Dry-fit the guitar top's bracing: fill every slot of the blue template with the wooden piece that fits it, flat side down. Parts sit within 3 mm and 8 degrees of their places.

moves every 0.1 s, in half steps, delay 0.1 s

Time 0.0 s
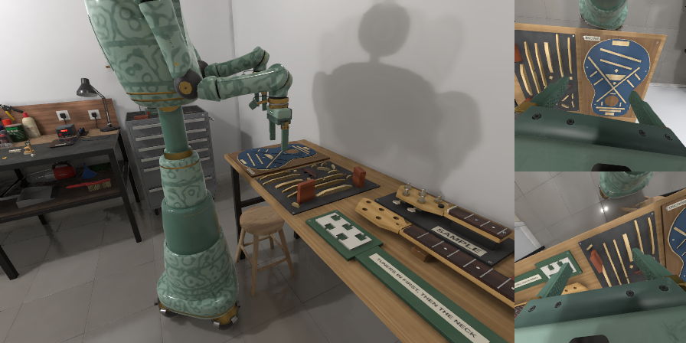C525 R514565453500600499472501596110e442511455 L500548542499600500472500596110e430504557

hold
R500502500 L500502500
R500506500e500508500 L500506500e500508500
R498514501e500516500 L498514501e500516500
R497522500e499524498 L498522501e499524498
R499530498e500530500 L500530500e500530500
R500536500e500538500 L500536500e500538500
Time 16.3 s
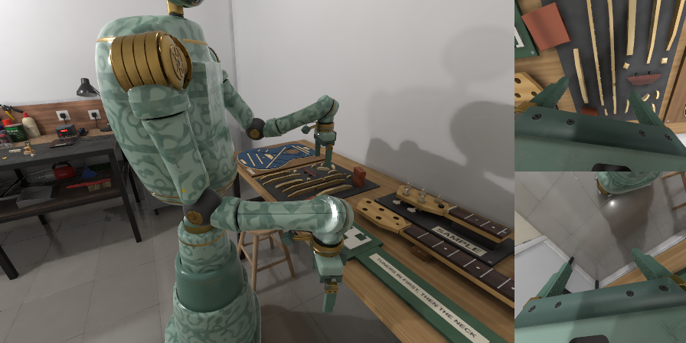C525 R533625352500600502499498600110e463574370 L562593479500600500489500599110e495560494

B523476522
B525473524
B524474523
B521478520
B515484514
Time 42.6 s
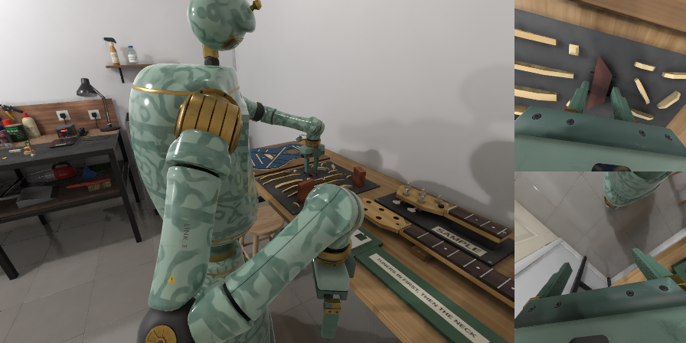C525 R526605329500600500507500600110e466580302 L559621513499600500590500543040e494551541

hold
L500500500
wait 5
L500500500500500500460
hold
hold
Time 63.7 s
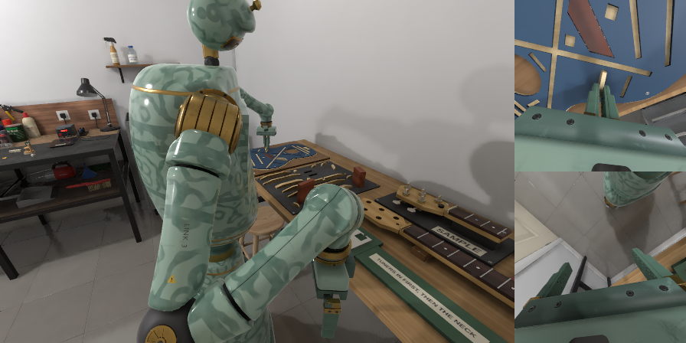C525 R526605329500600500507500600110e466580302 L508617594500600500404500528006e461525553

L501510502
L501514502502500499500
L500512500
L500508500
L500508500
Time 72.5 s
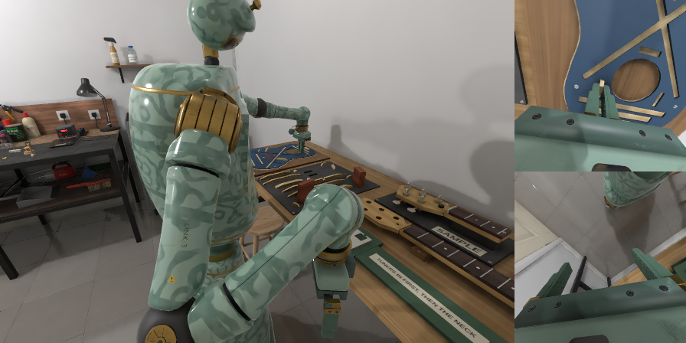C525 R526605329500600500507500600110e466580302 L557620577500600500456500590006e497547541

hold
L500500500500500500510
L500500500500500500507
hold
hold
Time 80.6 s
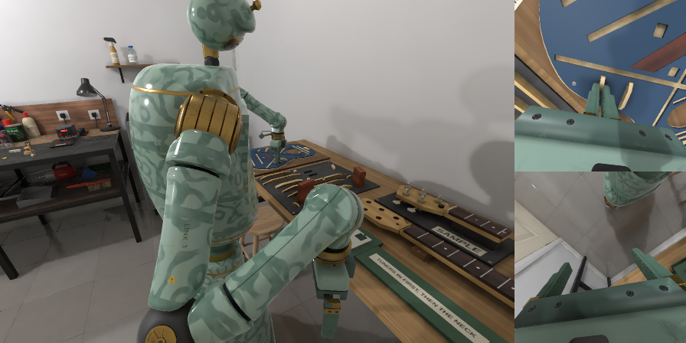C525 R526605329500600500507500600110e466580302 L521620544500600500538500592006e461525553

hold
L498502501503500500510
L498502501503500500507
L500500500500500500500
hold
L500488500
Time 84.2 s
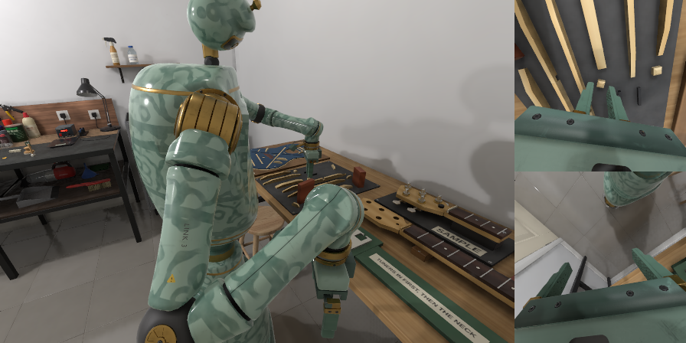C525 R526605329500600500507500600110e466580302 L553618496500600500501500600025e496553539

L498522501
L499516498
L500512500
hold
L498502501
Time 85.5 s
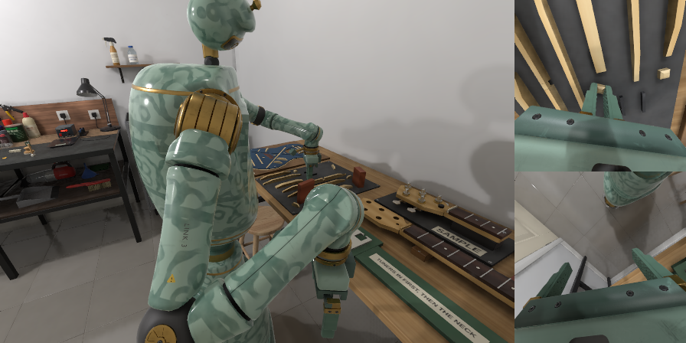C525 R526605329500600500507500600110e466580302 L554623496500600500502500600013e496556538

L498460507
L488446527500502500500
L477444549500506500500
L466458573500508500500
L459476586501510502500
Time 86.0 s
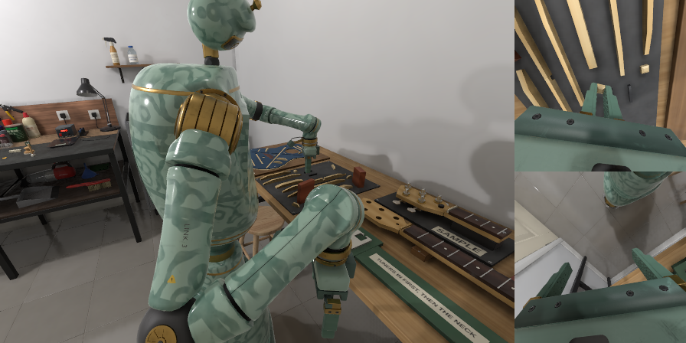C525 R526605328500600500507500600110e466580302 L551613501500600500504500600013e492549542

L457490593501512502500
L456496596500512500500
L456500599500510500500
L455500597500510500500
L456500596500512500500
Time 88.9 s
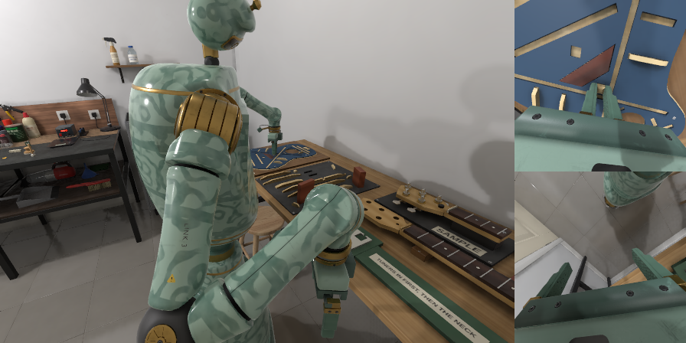C525 R526605329500600500507500600110e466580302 L518619575500600500533500595013e462525553

L500506500
hold
hold
L500502500500502500510
L500502500500502500506
hold
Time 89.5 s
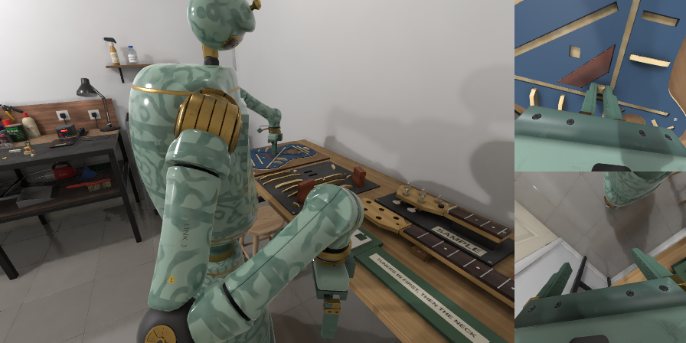C525 R526605328500600500507500600110e466580302 L519620575500600500533500594023e462526553

hold
L499490498
L500470497
L506450488500504500500
L512438467500512500500
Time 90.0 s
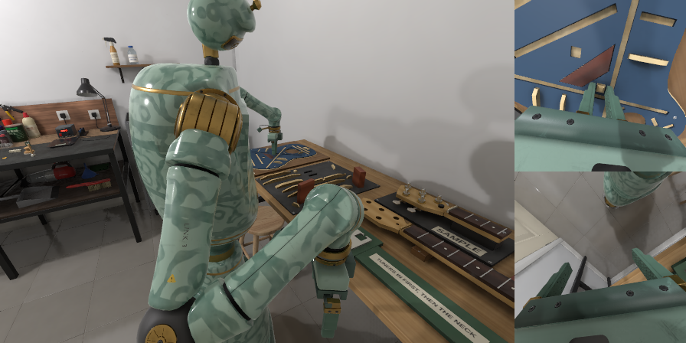C525 R526605329500600500507500600110e466580302 L519618575500600500533500594019e461524553

L524446443500522500500
L533464423500530500500
L537484412500534500506
L539494405498536501500
L539498405498536501500
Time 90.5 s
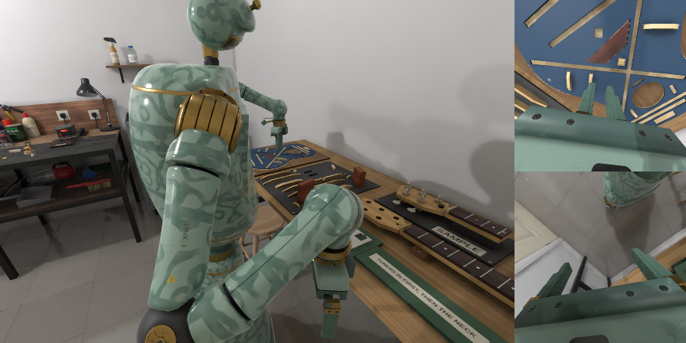C525 R526605329500600500507500600110e466580302 L525607559500600501552499585025e460521553

L539500405500538500500
L539500405499538498500
L538502406499536498500
L537508412500534500500
L533518420500532500500e550546489
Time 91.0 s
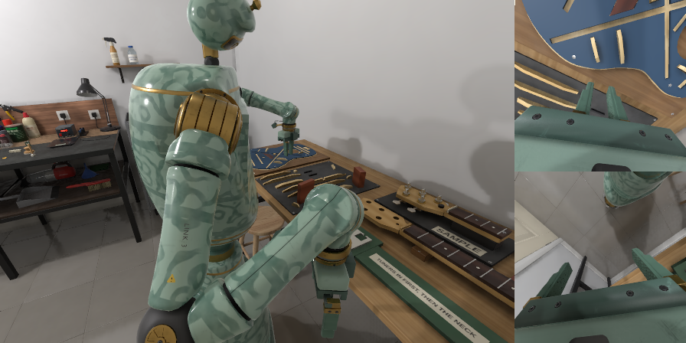C525 R526605329500600500507500600110e466580302 L535607534500600500577500563025e468532552

L526530436500526500500
L516538456500516500500
L508536478500508500500
L504526492
L499514498
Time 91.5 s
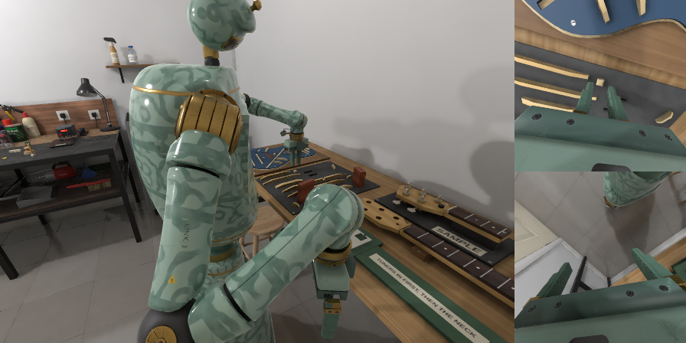C525 R526605328500600500507500600110e466580302 L541615520500600501588500547025e478542549

L498506501
hold
hold
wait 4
L500508500500504500500
L500516500500506500500
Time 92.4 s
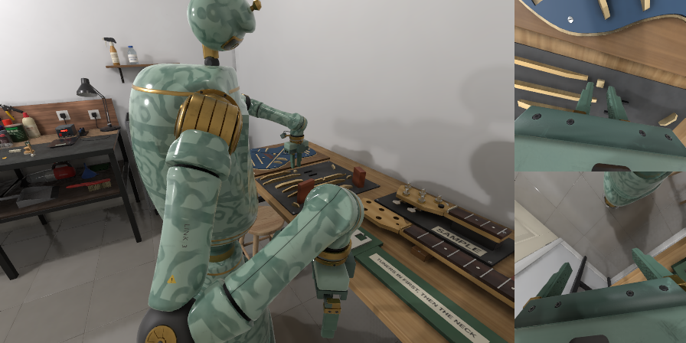C525 R526605329500600500507500600110e466580302 L541617520500600501588500547025e478543549

L500522500
L500522500
L499518498
L499510498
L500504500
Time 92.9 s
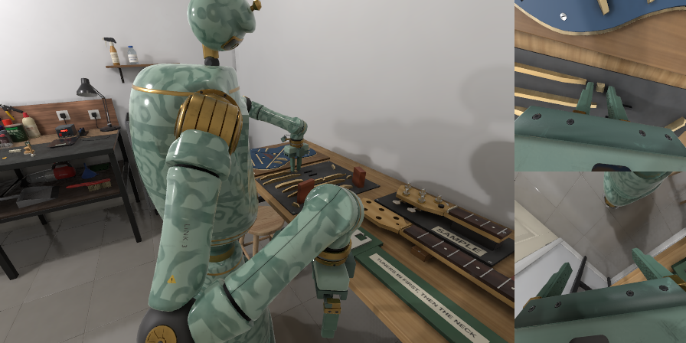C525 R526605329500600500507500600110e466580302 L541622520500600500589500545025e479545548

L500502500
hold
hold
L498500501500500500475
hold
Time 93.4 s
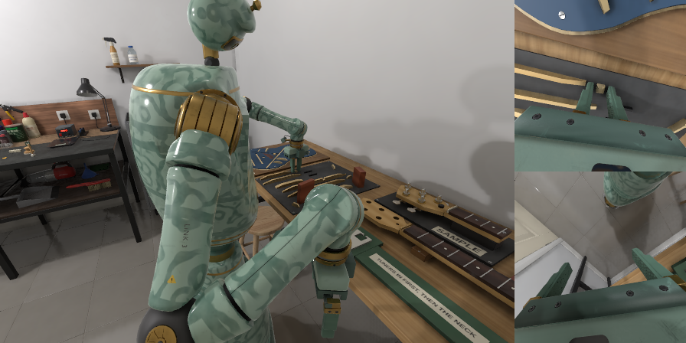C525 R526605329500600500507500600110e466580302 L541622520500600501589500545025e479546548

hold
hold
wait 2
L498480501
L494460505500502500500
L483444521500510500500
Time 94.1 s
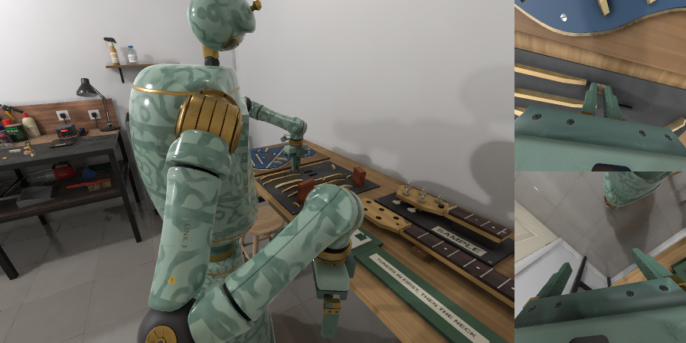C525 R526605329500600500507500600110e466580302 L541620520500600501590500545013e478545548

L467444539498520501500
L452458559498528501500
L439476571498534501500
L436490577500538500500
L436496577500538500500
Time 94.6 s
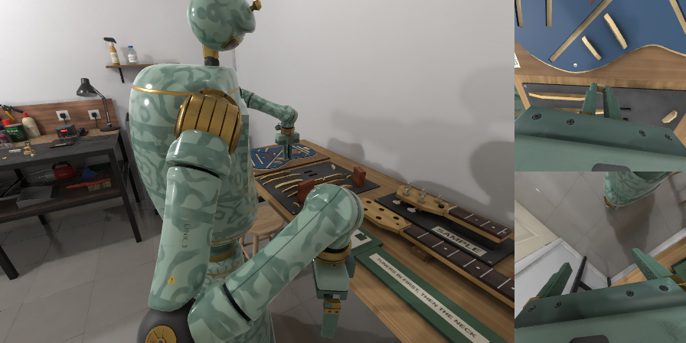C525 R526605329500600500507500600110e466580302 L530610533500600500597500524013e467531552

L434500578500538500500
L434500578500538500500
L436500580500538500500
L436502577500538500500
L441508570500536500500
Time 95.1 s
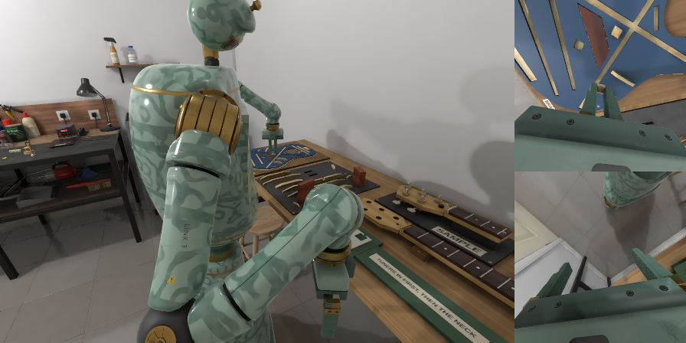C525 R526605329500600500507500600110e466580302 L513610554500600500599500489013e455514552

L449514564500532500500
L462522548500524500500
L472528532500516500500
L484526515500510500500
L494518505
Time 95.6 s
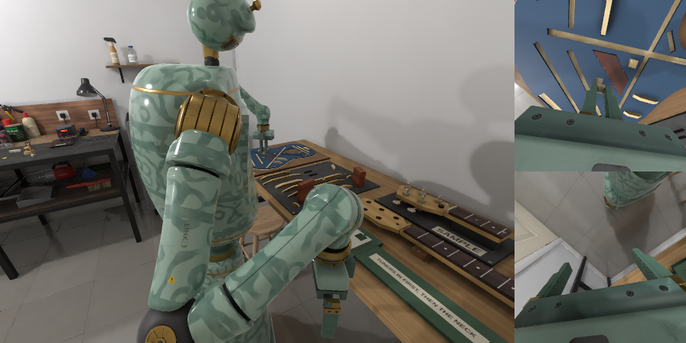C525 R526605329500600500507500600110e466580302 L503615567500600499595500468013e452511551

L500510500
hold
L500500500
hold
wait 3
L500506500503500500500
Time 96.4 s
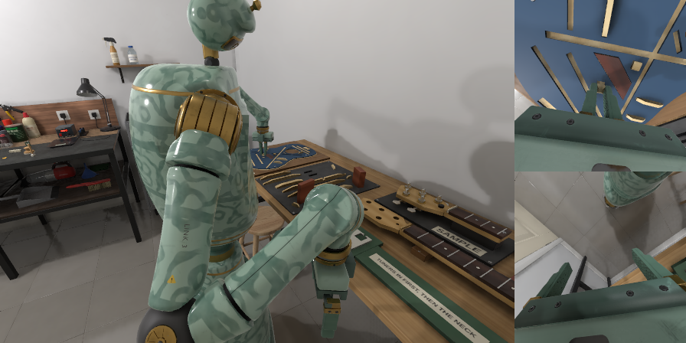C525 R526605329500600500507500600110e466580302 L502617567500600500594500467013e452512551

L500512500
L500514497
L500512500
L500508500
L500506500
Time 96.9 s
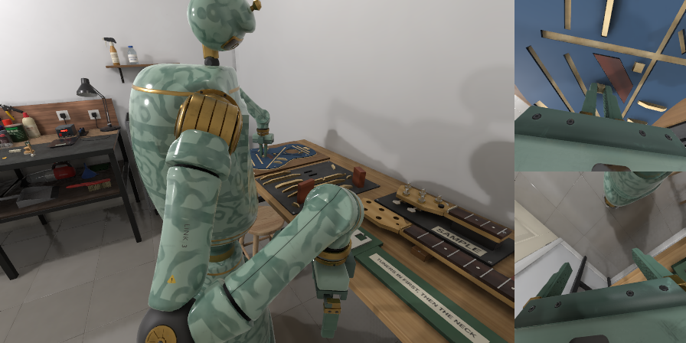C525 R526605329500600500507500600110e466580302 L502620567500600501594500467013e453514552

hold
hold
L499502498500500500510
L499502498500500500506
hold
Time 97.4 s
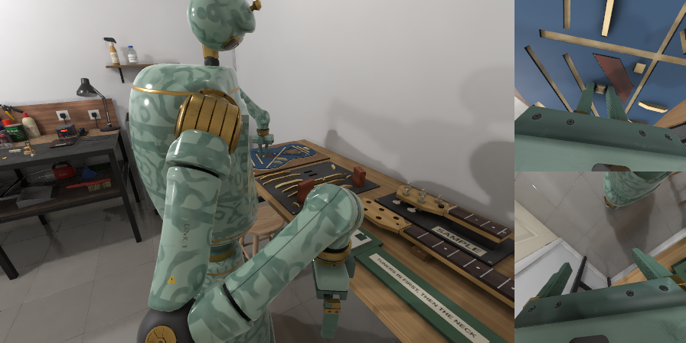C525 R526605329500600500507500600110e466580302 L502620567500600501594500467022e454514552

hold
L500488500
L500468500
L504450489497504500500
L511440468497510500500e478470492
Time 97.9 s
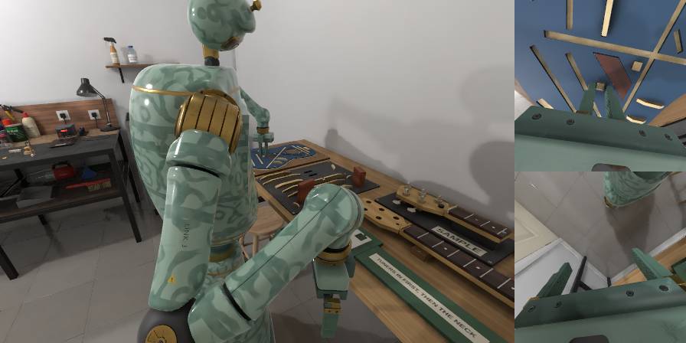C525 R526605329500600500507500600110e466580302 L503616567500600501594500467019e453512551

L519448444500518500500e482478494
L526466420500526500500e493492498
L529484408500532500500
L531494401500534500500
L533498400500534500500
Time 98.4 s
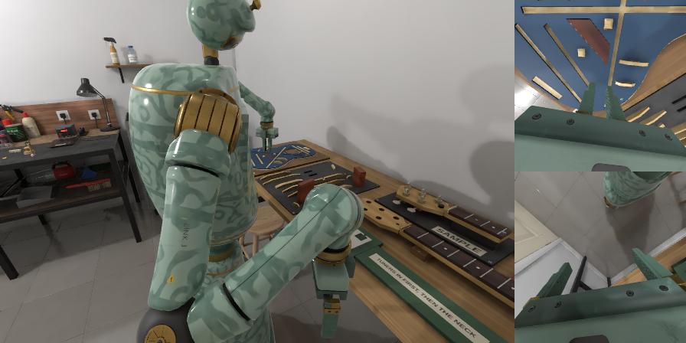C525 R526605329500600500507500600110e466580302 L508607549500600501585500447019e450508550

L531500401498532501500
L531500401498532501500
L531500401499534498500
L531500401499534498500
L531502401500532500500
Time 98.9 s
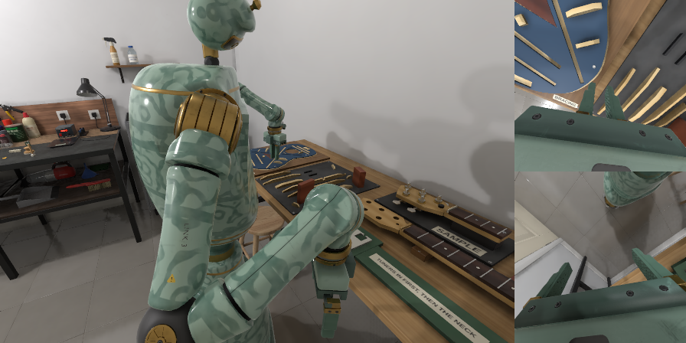C525 R526605329500600500507500600110e466580302 L517607523500600500565500424019e458519553

L530508407500530500500
L529518415500528500500
L522528434499522498500
L513538456499514498500
L504536476498508501500
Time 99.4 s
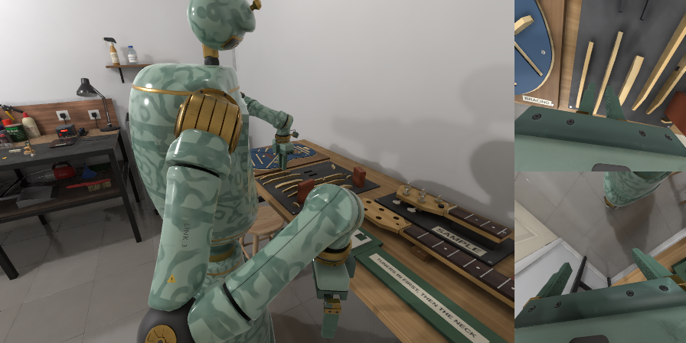C525 R526605328500600500507500600110e466580302 L524611501500600500546500411019e472539550

L501526489
L500514497
L500506500
hold
hold
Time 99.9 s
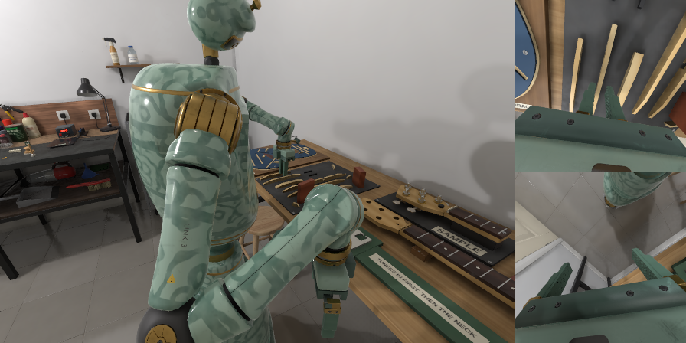C525 R526605329500600500507500600110e466580302 L524617499500600500544500410019e474545549

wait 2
L498508501
L498518501
L498524501
L500524500
L500518500
L499510498
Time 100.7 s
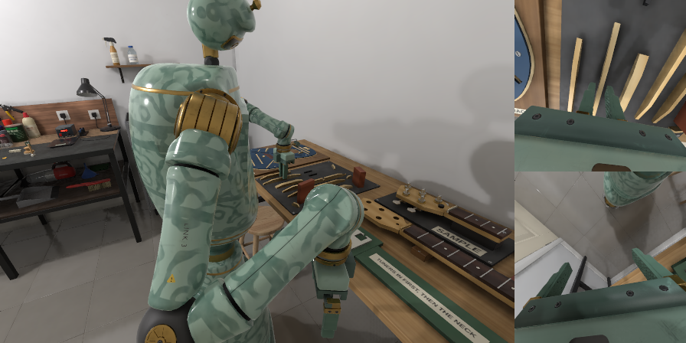C525 R526605329500600500507500600110e466580302 L524621500500600500544500410019e474546548

L500504500
hold
hold
L500498500500500500481
hold
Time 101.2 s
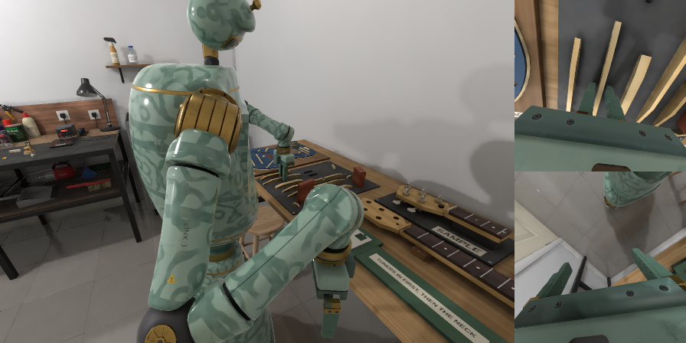C525 R526605329500600500507500600110e466580302 L524623500500600500543500410019e474547548

hold
hold
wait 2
L498480501
L497460505502498499500
L488444517500490500500
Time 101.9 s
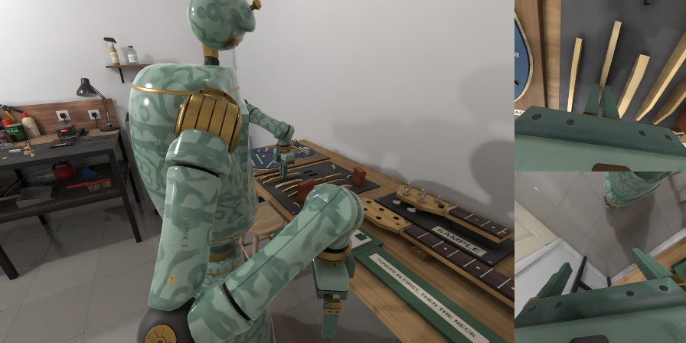C525 R526605329500600500507500600110e466580302 L524620500500600500544500410007e474546548

L479440532500480500500
L471456546500470500500
L462478556500464500500
L461492560498462501500
L460496562498462501500
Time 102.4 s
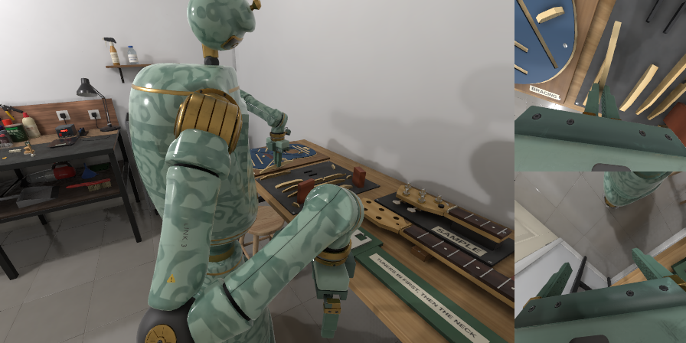C525 R526605329500600500507500600110e466580302 L517609510500600500563500423007e465531552

L460500562501462502500
L461500560501462502500
L461500560500464500500e463446492
L461500560500464500500
L462500561500462500500
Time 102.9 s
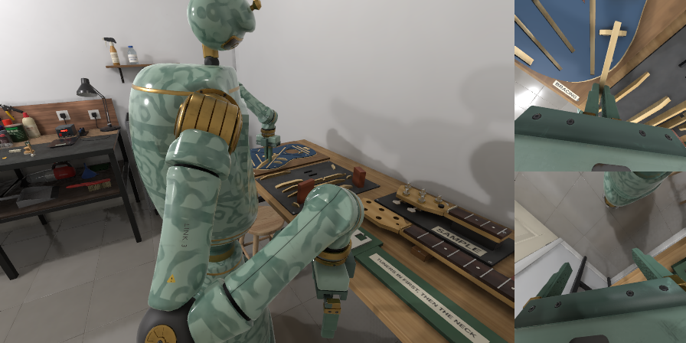C525 R526605329500600500507500600110e466580302 L507609526500600500586500448007e455513552

L459500561501462502500
L460498562501462502500
L461498560501462502500
L461500560500462500500
L461500560500464500500
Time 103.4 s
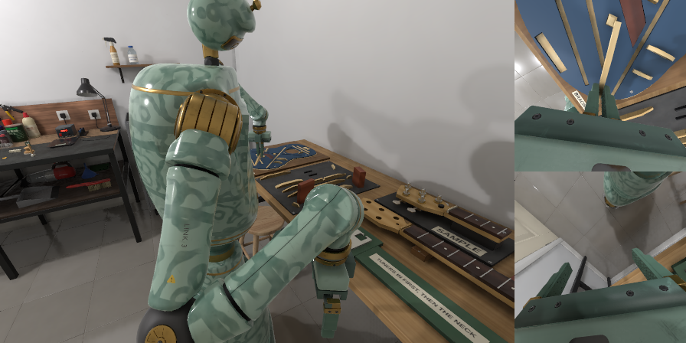C525 R526605329500600500507500600110e466580302 L497609542500600500598500481007e448502549

L462500561500464500500
L462502561500462500500
L464506554501466502500e486496496
L467512549501470502500
L476522537500476500500
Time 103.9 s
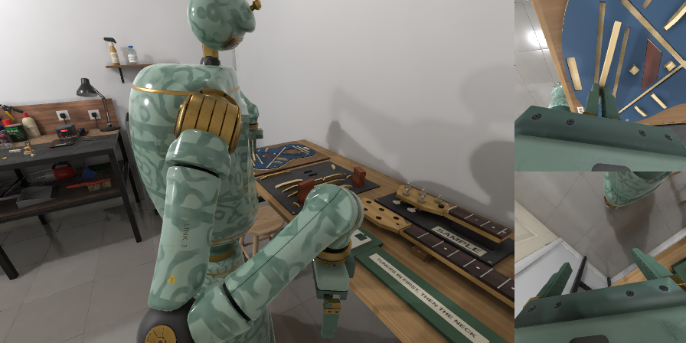C525 R526605329500600500507500600110e466580302 L487610557500600500599500513007e444498546

L483530527500484500500
L491528515500492500500
L497520505
hold
hold
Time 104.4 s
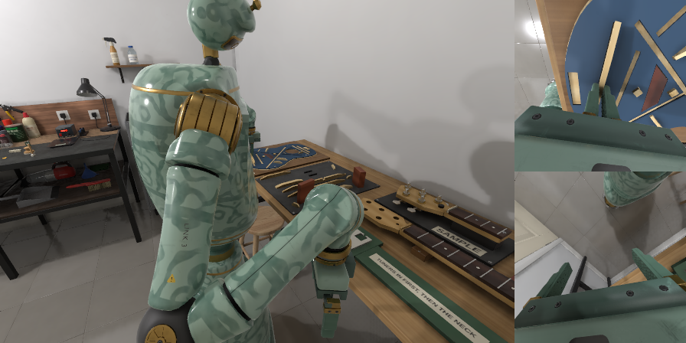C525 R526605329500600500507500600110e466580302 L484616563500600500597500523007e445502548

hold
L500500500
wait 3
L500506500
L500512500503498500500
L498516501
L500512500500500500500
